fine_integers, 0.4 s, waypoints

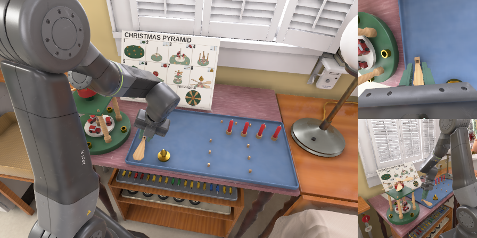R 427 95 42, -5 39 -92, 41 -83 -37, 20. Base. Camera 61 -282 643, 60 38 -70, 54 -84 1
42744,9452,4218,-26806,-5865,-506,2024,0,0,0

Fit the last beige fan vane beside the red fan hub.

42745,10053,2658,-26815,-5856,-504,2024,-31,15,0
